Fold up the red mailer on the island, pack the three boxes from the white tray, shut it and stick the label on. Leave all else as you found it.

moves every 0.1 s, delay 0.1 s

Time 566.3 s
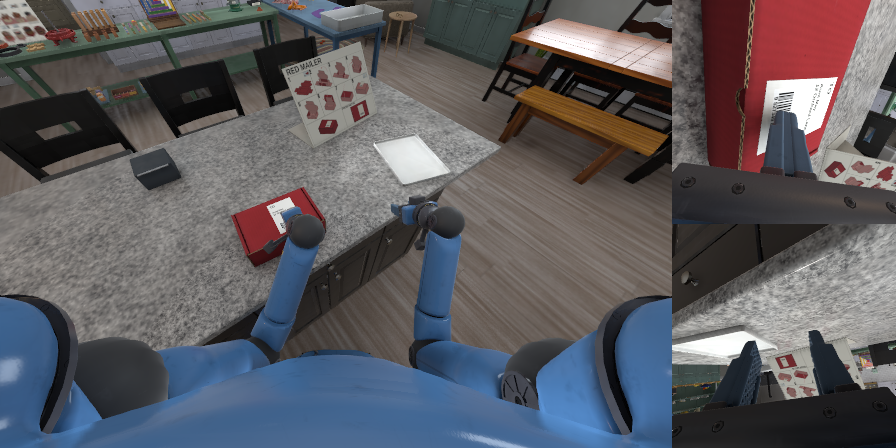C555 R558640369483565574403501477050e561649261 L468642354465571561465429561000e459649261 E500555

L502516501
L501505501
L500496502
L494494512
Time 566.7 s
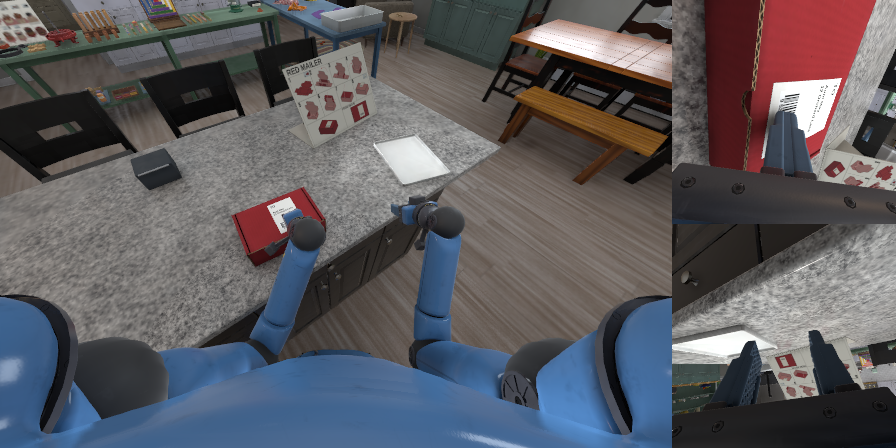C555 R558640369483565574403501477050e561649262 L468644354464570562465429561000e459649262 E500555

L490497519
L492507513
L497512504
L500503499
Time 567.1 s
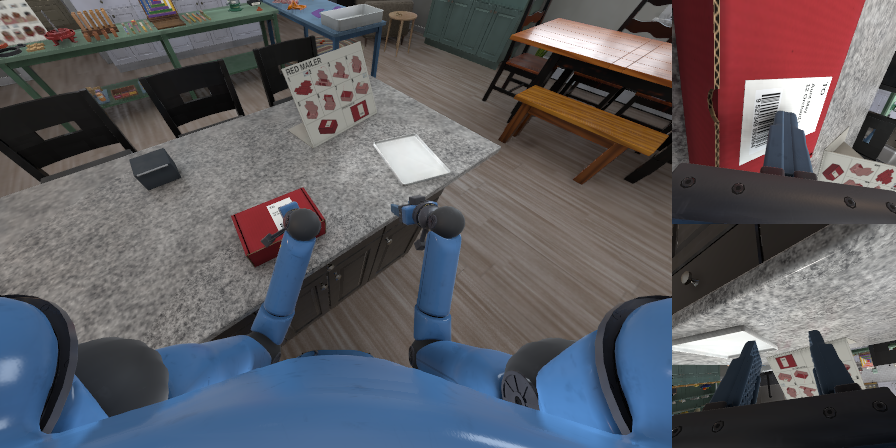C555 R558641369483565574403501477050e560649261 L465644359464571561465429561000e459648263 E500555

L499496501
L493495511
L489497519
L492506514
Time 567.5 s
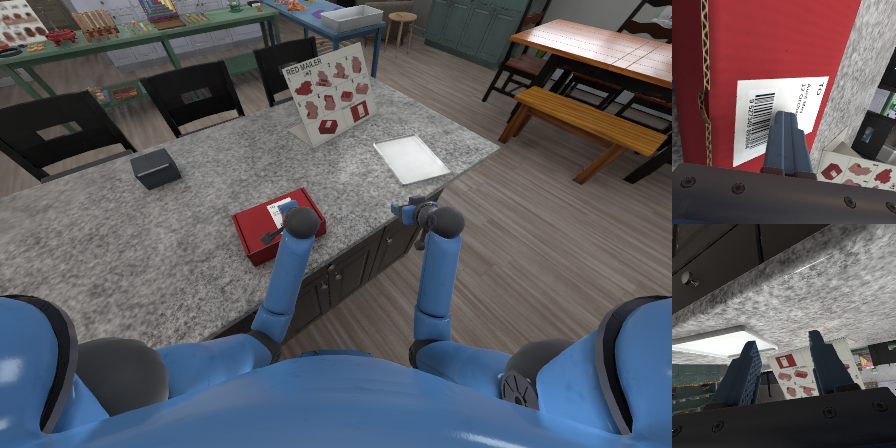C555 R558640369483565574403501477050e561649261 L463642362464571561465429561000e460648267 E500555

L497512504
L500503499
L499496500
L494495510
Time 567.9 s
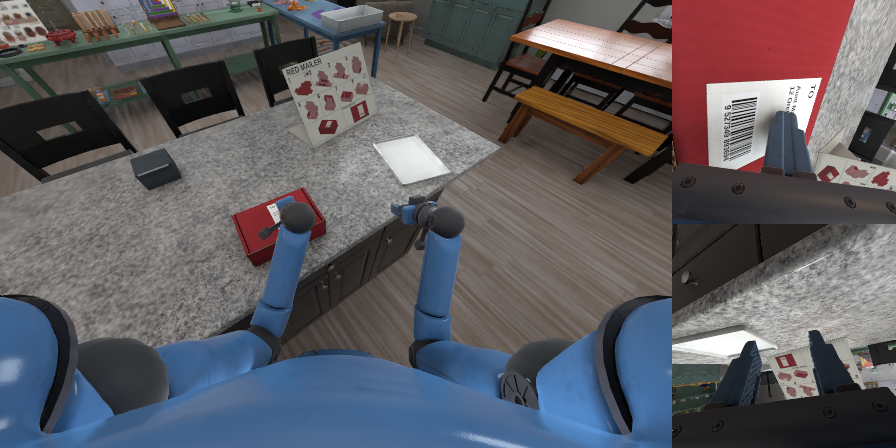C555 R558640369483565574403501477050e560649262 L462643366464570562465429560000e459648268 E500555

L490497519
L492507514
L497512504
L500503499
